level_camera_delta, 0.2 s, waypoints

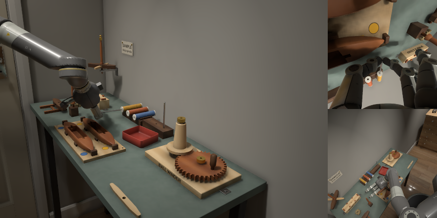R -267 403 1073, 9 77 63, -53 -50 69, 0, tips 0 -13 175, 30 97 176, 0 10 177, -30 94 176. Camera 454, 1 34 94, 100 -3 0

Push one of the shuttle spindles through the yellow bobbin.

R507499505500500500499t500510496i500500500m500484493r500500500
